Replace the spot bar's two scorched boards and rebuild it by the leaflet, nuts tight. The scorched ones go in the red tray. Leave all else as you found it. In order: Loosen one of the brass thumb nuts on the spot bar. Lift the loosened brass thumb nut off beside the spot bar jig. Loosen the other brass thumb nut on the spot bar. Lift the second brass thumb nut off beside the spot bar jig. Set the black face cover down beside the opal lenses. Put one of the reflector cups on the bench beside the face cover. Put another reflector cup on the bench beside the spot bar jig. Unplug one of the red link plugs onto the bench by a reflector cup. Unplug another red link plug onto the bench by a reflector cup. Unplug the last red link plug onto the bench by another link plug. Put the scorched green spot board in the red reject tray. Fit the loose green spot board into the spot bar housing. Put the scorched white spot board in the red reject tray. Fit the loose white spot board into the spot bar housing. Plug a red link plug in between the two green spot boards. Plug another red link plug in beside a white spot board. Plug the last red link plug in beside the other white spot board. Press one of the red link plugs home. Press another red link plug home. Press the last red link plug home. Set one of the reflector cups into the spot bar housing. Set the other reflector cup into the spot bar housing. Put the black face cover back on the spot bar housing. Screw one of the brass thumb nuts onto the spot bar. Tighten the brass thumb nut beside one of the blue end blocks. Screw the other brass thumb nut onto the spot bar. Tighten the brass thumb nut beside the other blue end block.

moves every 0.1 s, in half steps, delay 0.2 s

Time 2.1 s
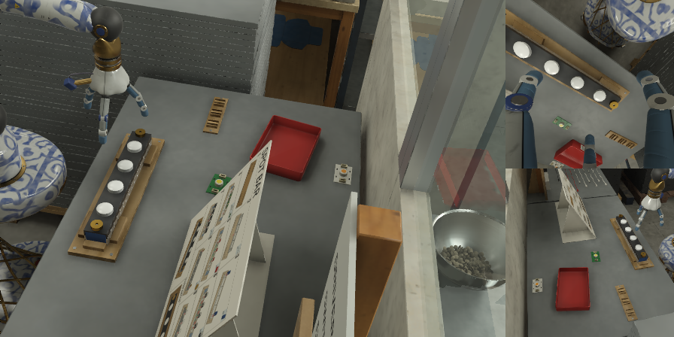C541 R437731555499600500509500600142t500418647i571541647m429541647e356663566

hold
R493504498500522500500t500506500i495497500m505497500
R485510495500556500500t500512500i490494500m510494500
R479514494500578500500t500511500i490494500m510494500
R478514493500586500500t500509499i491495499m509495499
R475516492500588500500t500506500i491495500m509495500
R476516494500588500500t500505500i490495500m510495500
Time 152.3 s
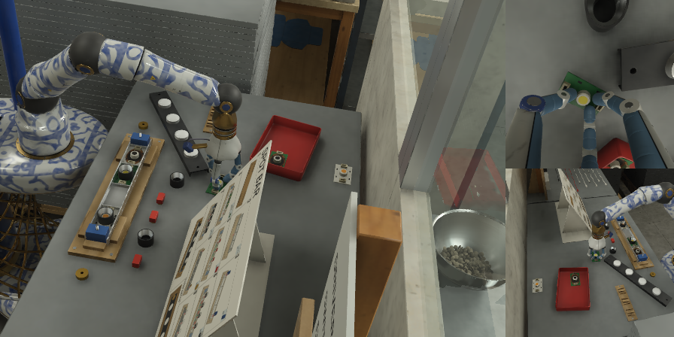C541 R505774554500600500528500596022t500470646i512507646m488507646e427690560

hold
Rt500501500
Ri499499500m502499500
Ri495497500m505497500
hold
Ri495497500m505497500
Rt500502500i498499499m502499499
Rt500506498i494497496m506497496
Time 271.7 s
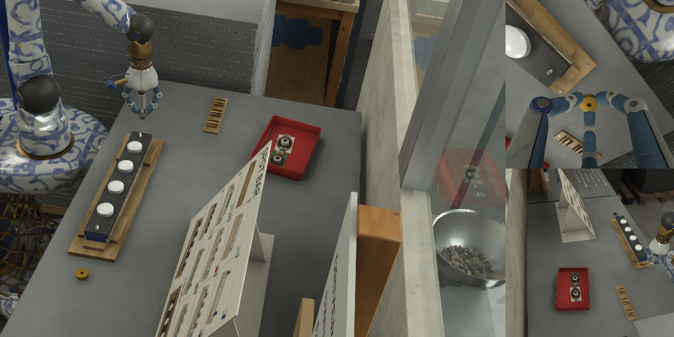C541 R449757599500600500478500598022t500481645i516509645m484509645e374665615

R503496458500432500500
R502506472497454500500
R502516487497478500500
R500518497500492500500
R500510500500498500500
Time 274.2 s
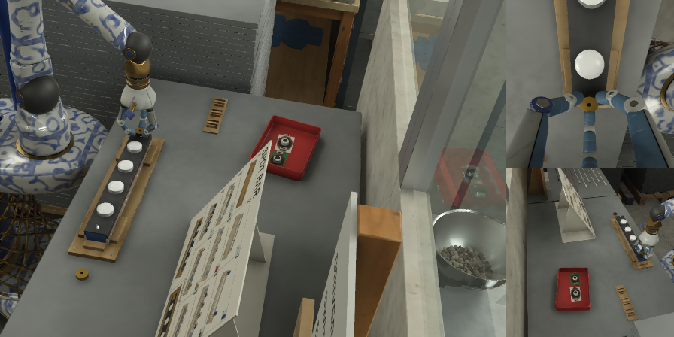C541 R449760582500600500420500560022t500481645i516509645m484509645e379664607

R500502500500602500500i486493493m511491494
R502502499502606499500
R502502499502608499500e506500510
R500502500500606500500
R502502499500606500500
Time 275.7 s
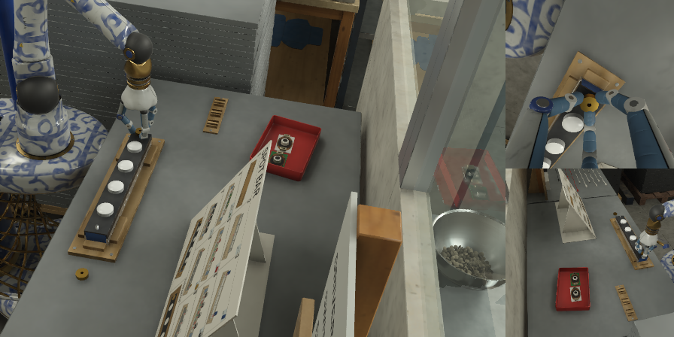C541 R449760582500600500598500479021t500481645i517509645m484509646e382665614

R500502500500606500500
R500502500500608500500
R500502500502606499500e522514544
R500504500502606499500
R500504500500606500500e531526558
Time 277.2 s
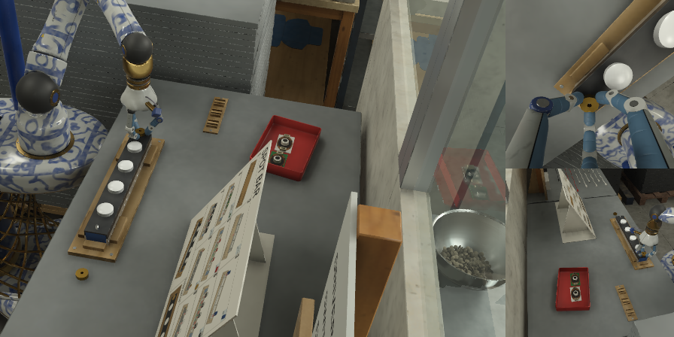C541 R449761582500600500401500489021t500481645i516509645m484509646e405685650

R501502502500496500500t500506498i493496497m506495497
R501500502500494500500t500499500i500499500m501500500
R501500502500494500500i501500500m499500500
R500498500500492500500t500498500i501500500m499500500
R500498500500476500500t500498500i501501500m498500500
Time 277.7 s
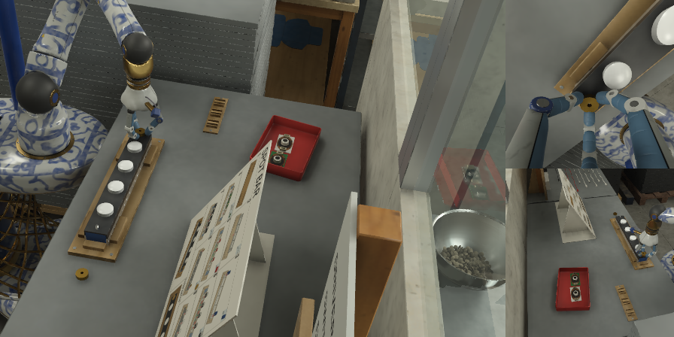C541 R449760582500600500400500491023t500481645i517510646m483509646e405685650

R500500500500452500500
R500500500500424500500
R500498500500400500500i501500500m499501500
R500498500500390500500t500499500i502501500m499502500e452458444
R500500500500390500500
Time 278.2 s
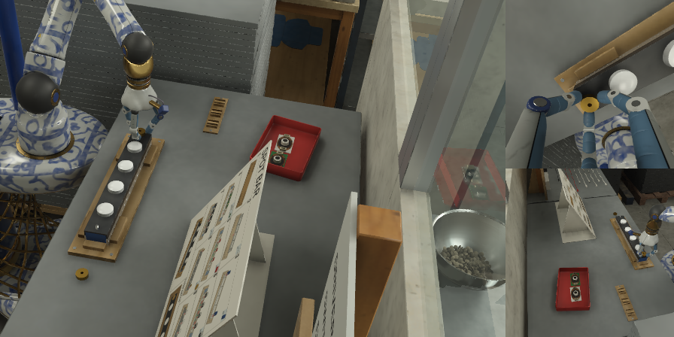C541 R449760582500600500406500466027t500478646i518511646m481510646e400679644

R500500500498388501500m499501500
R500498500500388500500t500499501e462470440
R500498500500390500500t500499501
R500500500500390500500t500499501m499501501
R500500500500390500500i501500500e479486457
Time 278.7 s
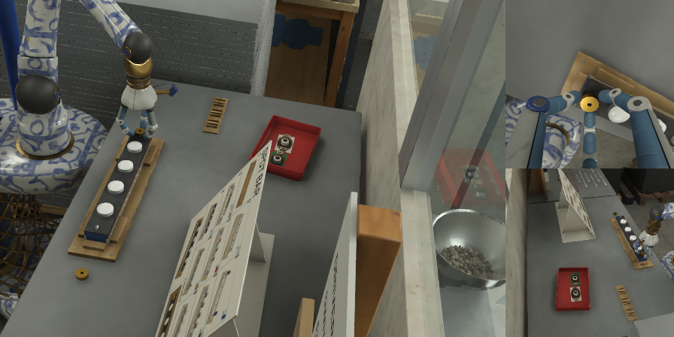C541 R449760582500600500491500400031t500477646i520512646m480511646e388669628

R500500500500390500500
R500500500498388501500
R500500500498388501500
R500500500500388500500
R500500500500388500500e494496487
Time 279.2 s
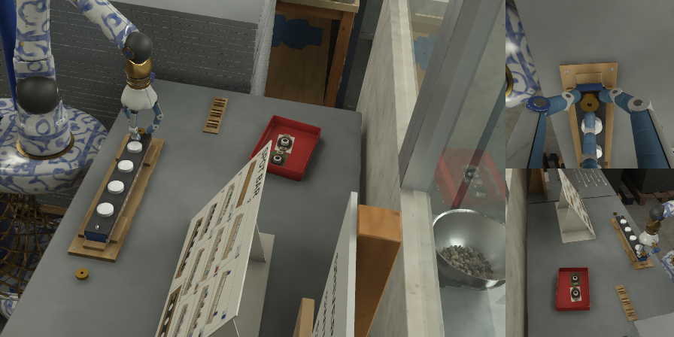C541 R449760582500600500581500442033t500476647i521512646m479512647e383665616

R500500500500390500500
R500498500498388501500
R500498500498388501500
R500500500500390500500
R500500500500390500500
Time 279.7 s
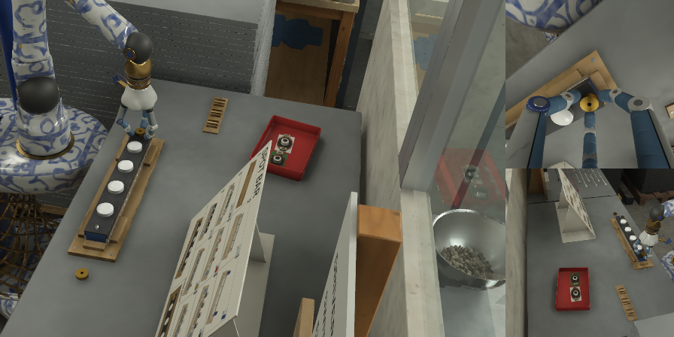C541 R449760582500600500591500541033t500476647i521512646m479512647e381664611

R500500500500388500500
R500500500499390498500e497500500
R500500500497390500500
R498500501498388501500
R500500500498386501500
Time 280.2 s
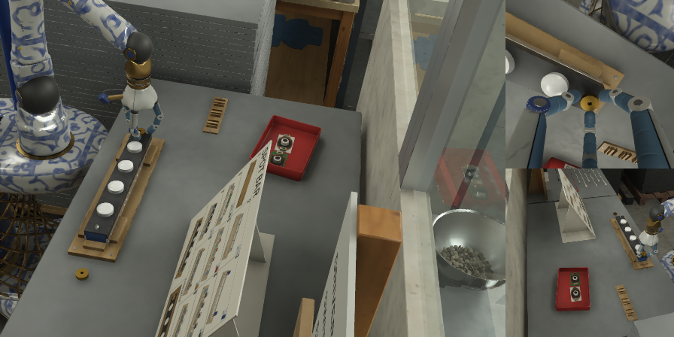C541 R450760582500600501511499599033t500476647i521512646m479512647e380664608

R500498500500388500500
R500498500500398500500
R500500500500434500500
hold
hold
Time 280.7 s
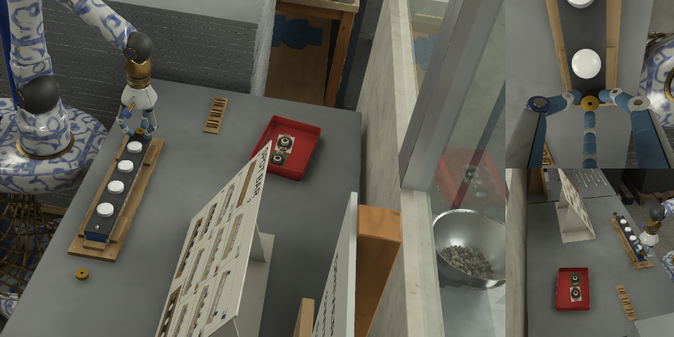C541 R449760582500600500421500561033t500476647i521512646m479512647e379664606

hold
R500500500500504500500t500505500i496498501m505497500
R500500500500506500500
Rt500505500i496498500m505497500
R500498500500506500500t500501500i495497500m505497500
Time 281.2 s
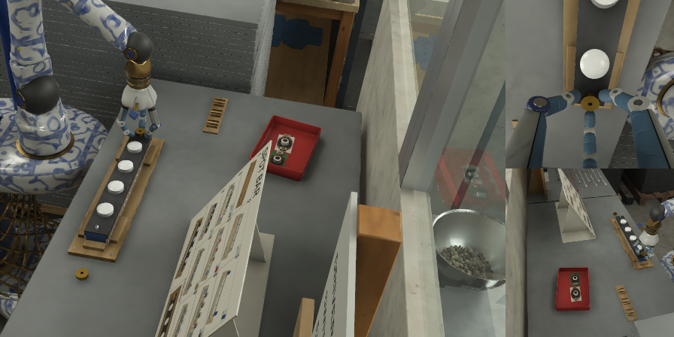C541 R449760583500600500415500553031t500477647i521512646m479512647e379664606

R500500500500522500500t500504498i495497497m505497497
R500500500500546500500t500508496i490495495m508495495
R500500500500576500500t500511495i487494493m511493493e502502511
R500498500500598500500t500510496
R500498500502610499500i486494494m511492494
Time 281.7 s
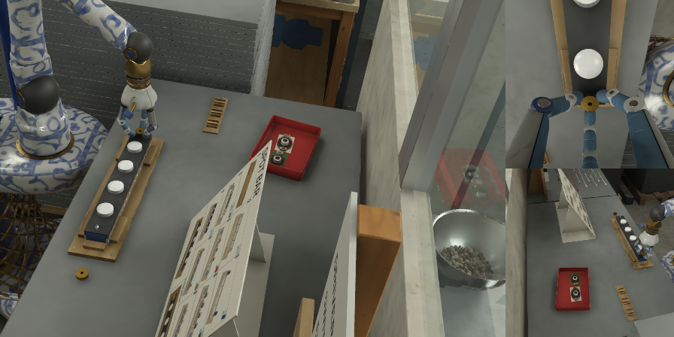C541 R449760582500600500427500568023t500481646i518509647m484510647e379664606

R500498500502612499500t500511495i485494493m513492493
R500498500500612500500t500512495i483493492m514491492
R501498502500612500500t500512494m515490491
R500498500502612499500e505500512
R500498500502612499500
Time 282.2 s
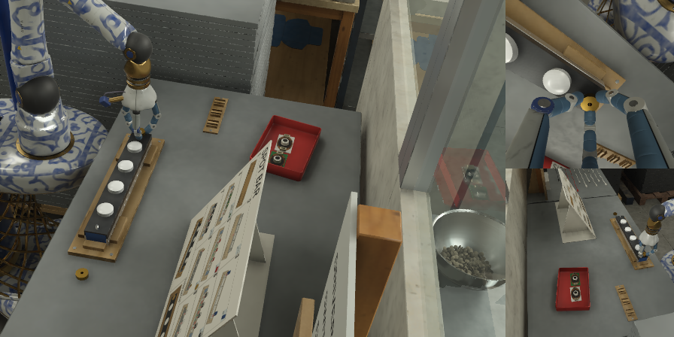C541 R449760582500600500517500599022t500481646i517509646m484509646e380664608

R500498500502612499500
R500498500500612500500e506502513
R501498502501612502500
R501498502502612499500
R500498500502612499500e505504522
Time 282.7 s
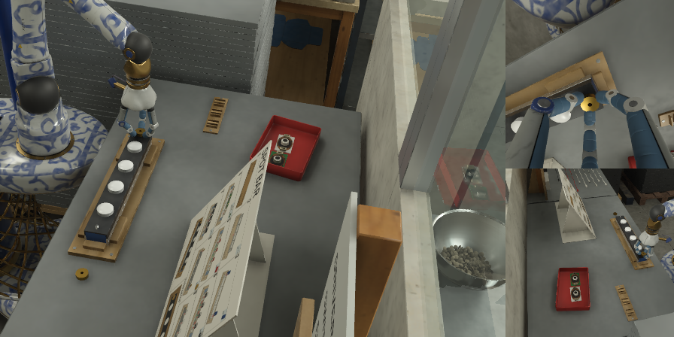C541 R449761582500600500594500535021t500482646i517509646m484509646e381664611

R500498500502612499500
R500498500502612499500
R500498500500612500500e512508529
R500498500500612500500
R500498500500612500500e518512542
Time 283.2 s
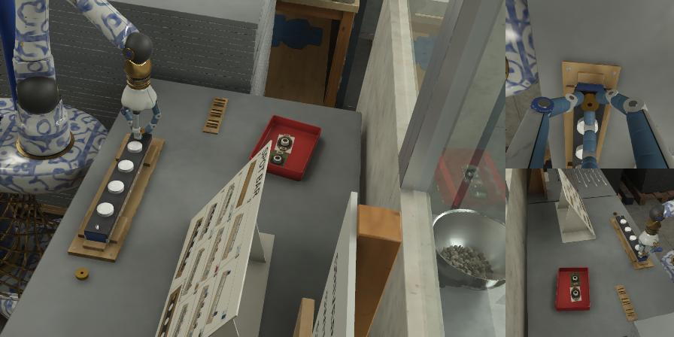C541 R449761582500600500577500436021t500482646i517509646m484509646e383665616

R500498500502610499500
R500498500502612499500e529520555
R499498498500612500500
R500500500500610500500
R500500500500610500500e543538566
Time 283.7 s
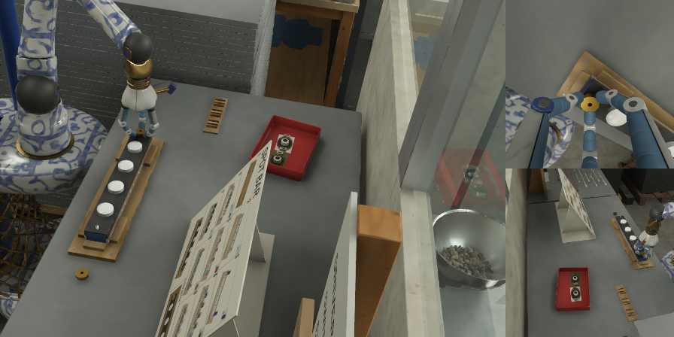C541 R450760583500600500494500400021t500482646i517509646m484509646e388669628

R499498498500610500500
R500498500500612500500
R499500498500604500500
R500500500500564500500i483494491e532534534
R500498500500522500500
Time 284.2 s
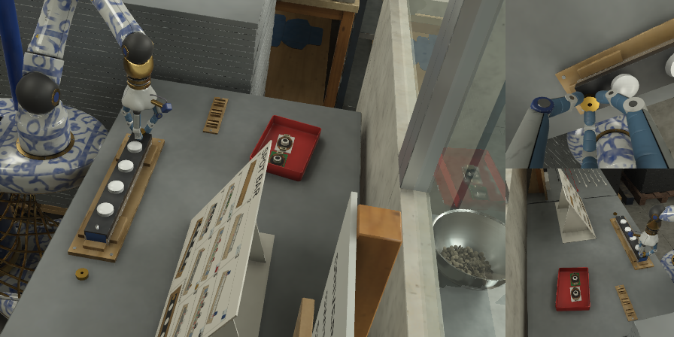C541 R450760582500600500407500465021t500481646i517509646m484509646e400679644

Rt500510496i486495493m513491493
Rt500508497i489496495m511493495
Rt500506498i491497496m508495496
R500500500500496500500t500502499i497499499m503498499
R500500500500494500500t500500499i501500500m500500499
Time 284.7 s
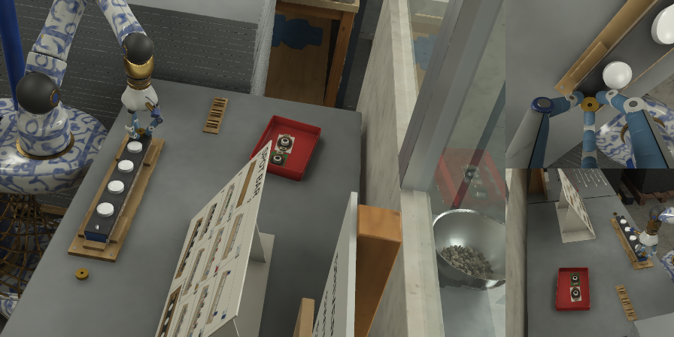C541 R450760582500600500400500493022t500481646i516509646m484509646e404684648

Rt500499500i501500500m499501500
R500500500500494500500t500499500i501501500m499501500
R500500500500476500500t500498500i502501500m498501500
R499500498500454500500t500497500m498501500
R497498500500426500500i502501500m498501500
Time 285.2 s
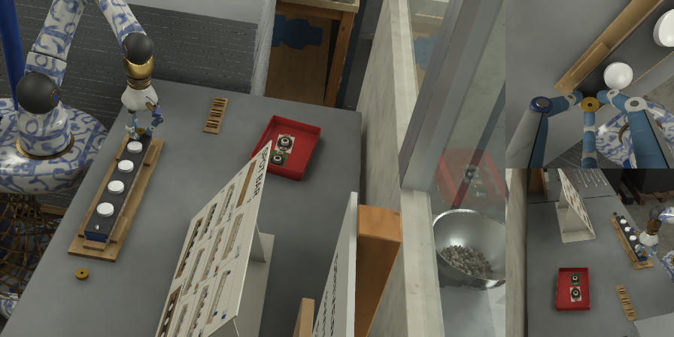C541 R450760582500600500401500489026t500479646i518510647m482510647e403683648

R500498500500402500500m498501500e455458454
R500500500500390500500t500499500m499501500
R500500500500388500500m499501500
R500498500500388500500
R502498499499390498500e466474445
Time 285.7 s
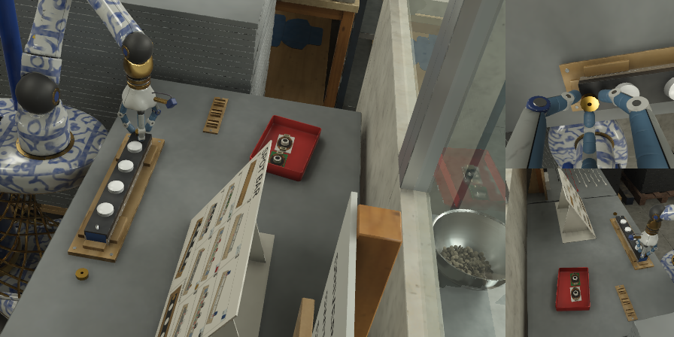C541 R449760583500600500434500425031t500476646i520512647m479511647e394673637

R502500499499388498500
R500500500498390501500
R500500500498390501500e482488460
R500500500500388500500
R500498500500388500500
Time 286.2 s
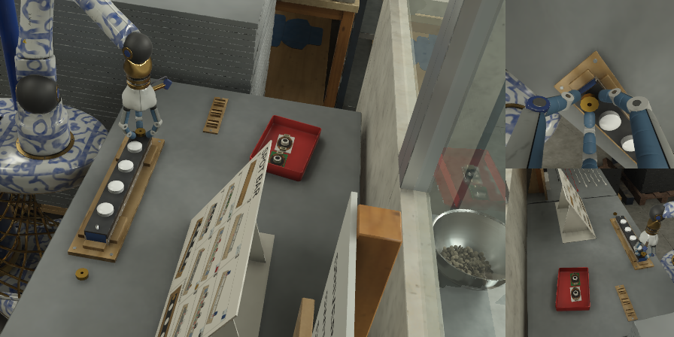C541 R449760582500600500532500405032t500476646i521512647m479512647e385666621

R500498500498388501500
R501500502498390501500e494498484
R500500500498390501500
R500500500500388500500
R500500500500388500500
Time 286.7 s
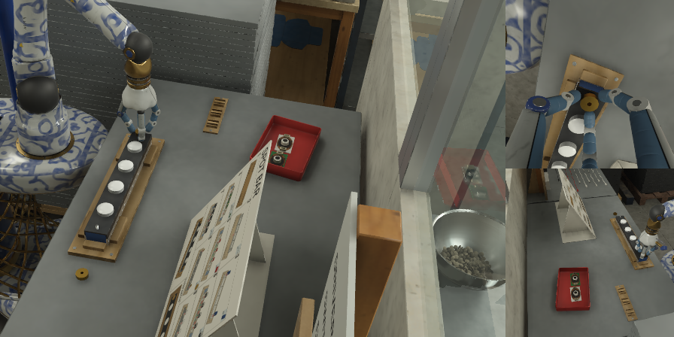C541 R450760582500600500598500479032t500476646i521512647m479512647e382665613

R500500500498388501500
R500498500498388501500
R500498500498388501500
R500500500500388500500e499500498
R498500501500388500500
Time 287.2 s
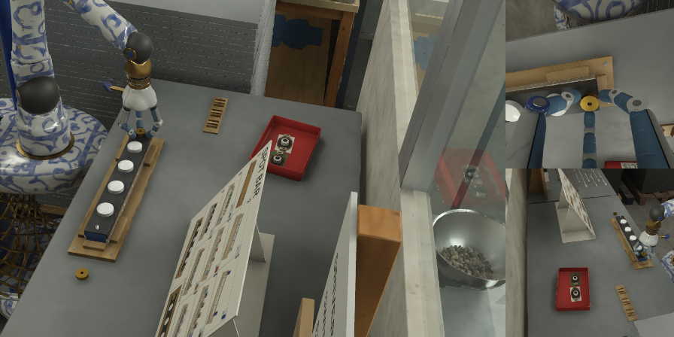C541 R450760582500600500567500574032t500476646i521512647m479512647e380664609

R498500501498388501500
R500500500498388501500
R502500499500388500500
R500500500500390500500
R500498500499396498500
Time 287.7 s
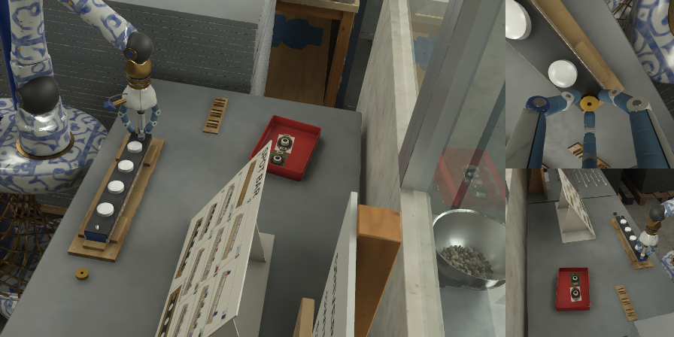C541 R449760582500600500469500595032t500476646i521512647m479512647e380664607

R500498500499434498500
R499500498500476500500
hold
R500500500
Rt500502500i497499500m503499500
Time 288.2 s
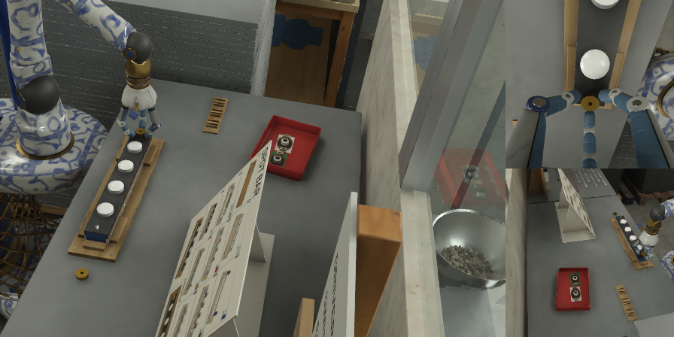C541 R449760582500600500415500552032t500476646i521512647m479512647e379664606

R500500500500504500500t500504500i495497500m505498500
R500500500500506500500t500504500
Rt500504500i495497500m504497500
R500498500500506500500t500501500i498499499m501499500
R500500500500524500500t500505498i492496496m507496497
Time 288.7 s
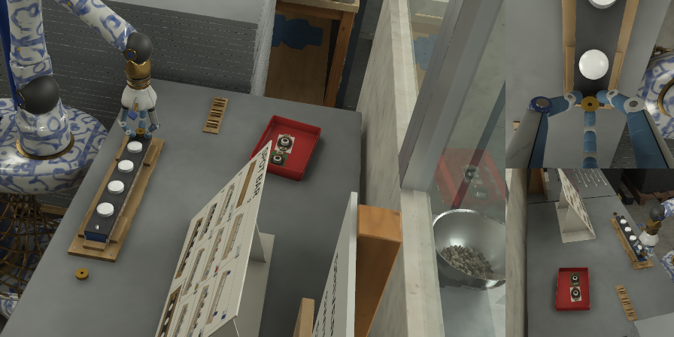C541 R449761582500600500416500554025t500479647i518510647m483510647e379664606

R500500500500546500500t500510495i486492492m513493493
R500500500500576500500t500513494i482491490m516490491
R500498500500600500500t500510495i485493492m513492492e505500512
R500498500500610500500t500508497i486495494m510492494
R500498500502612499500t500509496i485494493m512491493
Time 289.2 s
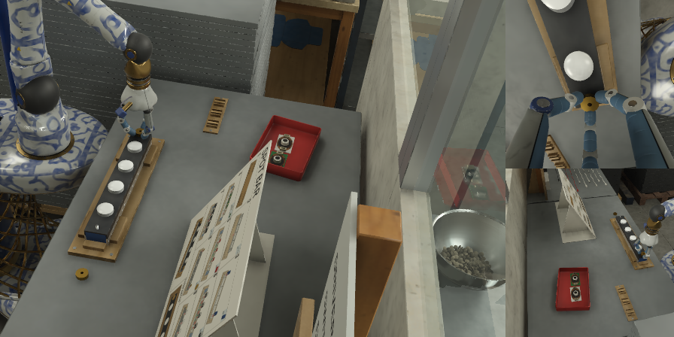C541 R449761582500600500447500585021t500481646i517508646m485510646e379664606

R500498500502612499500t500511495i483494491m513490492
R501498502500612500500i482493491m515490492
R502498499500612500500
R502498499502612499500e506502513
R500498500502614499500
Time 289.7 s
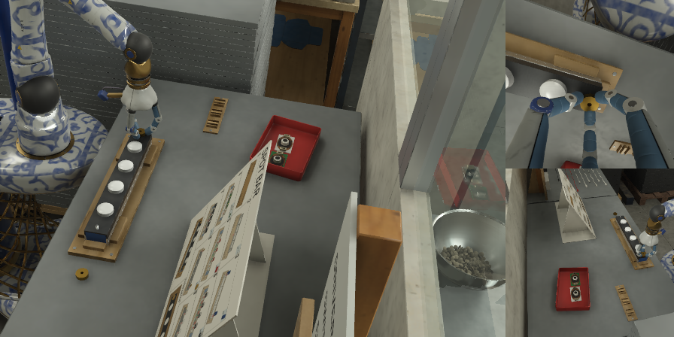C541 R449761582500600500537500593021t500481646i516508646m484509646e380664608

R500498500502612499500
R500498500502612499500
R500498500502610499500e507502515
R500498500501612502500
R500498500501612502500e510504521
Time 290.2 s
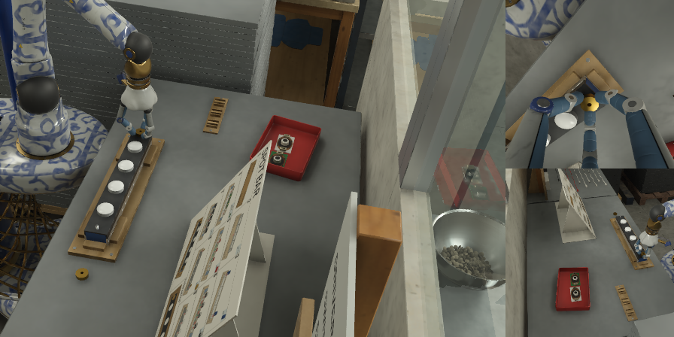C541 R450761583500600500600500504021t500481646i516508646m484510646e381664612

R499498498502612499500i483494491m515490491
R499498498500612497500
R499500498500612500500
R500498500500612500500e517510538
R500498500502610499500
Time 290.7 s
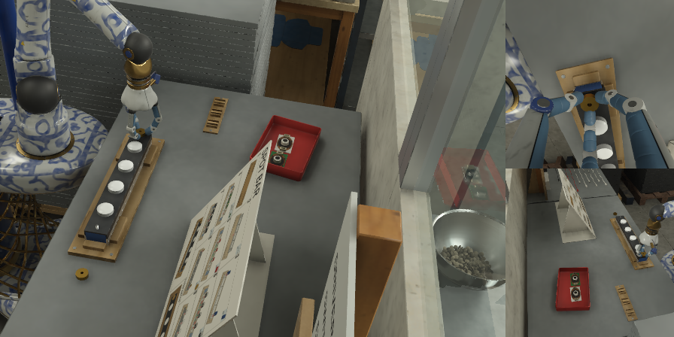C541 R449761582500600500554500416021t500481646i516508646m484509646e383665617

R500500500502612499500e527520556
R499498498500612500500
R500498500500612500500
R500500500500612500500
R498500501500610500500e546542566
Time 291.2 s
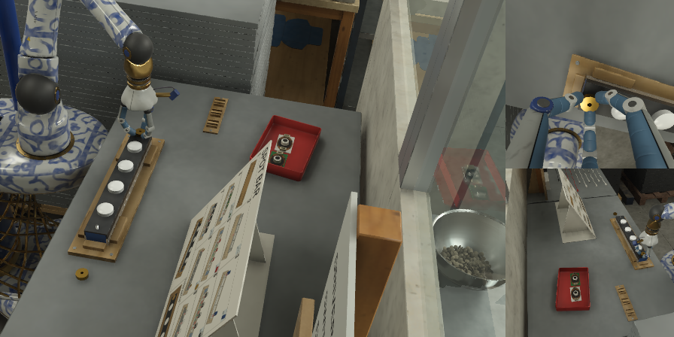C541 R450761582500600500464500407021t500481646i516508646m484509646e389670630

R498498501500610500500
R500498500500604500500i483495492
R500500500500566500500
hold
hold
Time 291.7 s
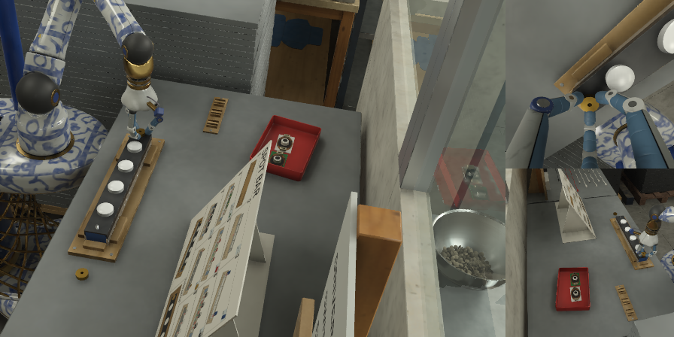C541 R449761582500600500402500482021t500481646i516509646m484510646e401680646

Rt500509496i485496493m513491493
Rt500505498i490498496m508494496
R500498500500496500500t500502499i497499499m503498499
R500498500500494500500t500499500i501500500m500501500
Rt500499500i501500500m499500500
R500500500500494500500t500498500i501501500m499501500
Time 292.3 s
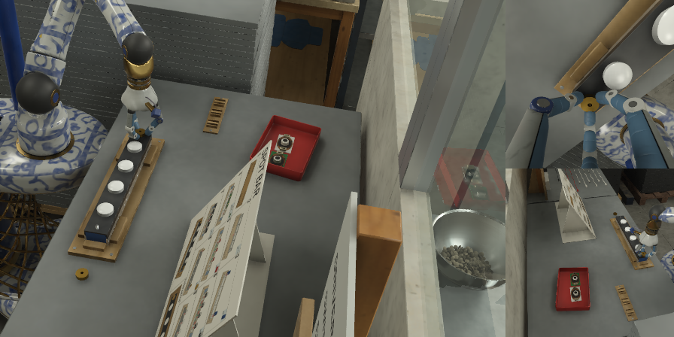C541 R450761582500600500400500492022t500481646i516509646m483510646e402682647

R500500500500478500500t500498500i501501500m498501500
R500500500500454500500i502501499e480482483
R500500500500424500500
R500500500500400500500t500499500i502501500m498501500
R499498498500390500500t500499500i502501500
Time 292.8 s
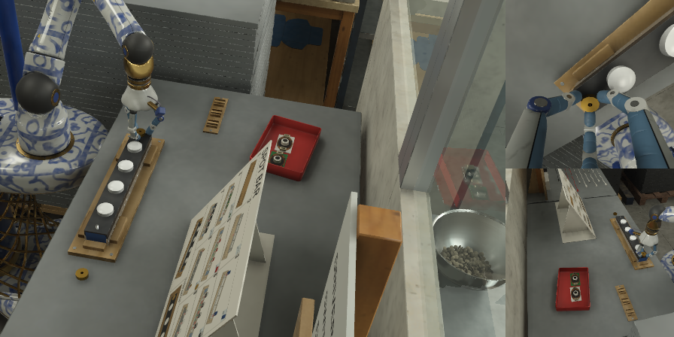C541 R450761582500600500402500479027t500478646i518510647m481511647e400679644

R500498500500390500500e458464442
R500500500500388500500t500499501
R500500500500388500500
R500500500500390500500e473482450
R500498500500388500500
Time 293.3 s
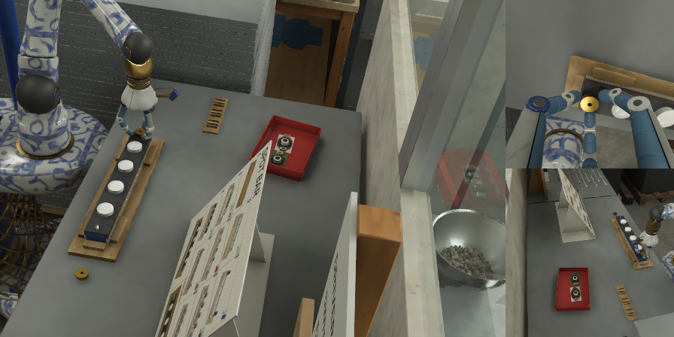C541 R449761582500600500470500405032t500476646i521512646m479512647e389669628

R500498500500388500500
R500500500498390501500
R500500500497388500500e490494477
R500500500500388500500
R500500500500390500500
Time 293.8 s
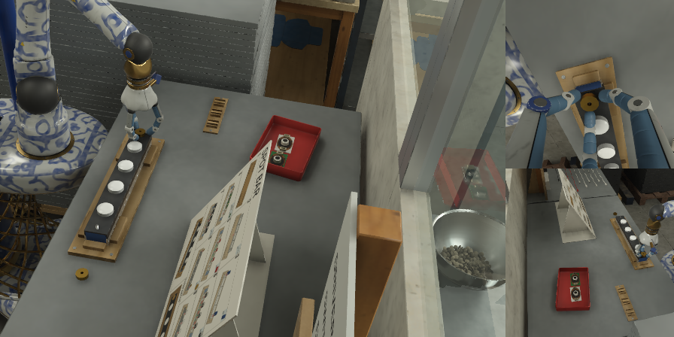C541 R449761582500600500567500426032t500476647i521512646m479512647e383665616

R500500500500390500500
R500498500498390501500e497500490
R500498500498388501500
R500500500500388500500
R500500500500388500500
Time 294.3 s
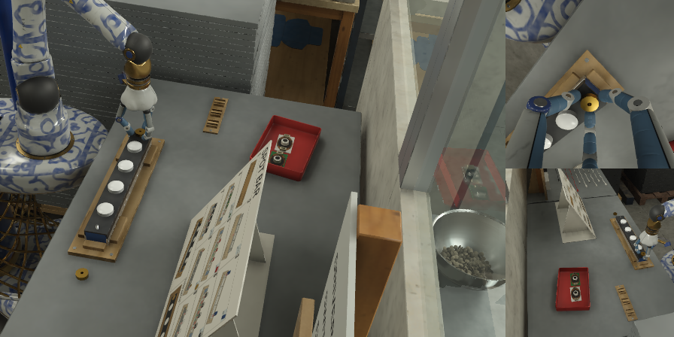C541 R449761582500600500599500511032t500476647i521512646m479512647e381664611

R500500500498388501500
R500500500498390501500
R500500500500390500500
R500498500499388498500e498500501
R500498500499388498500
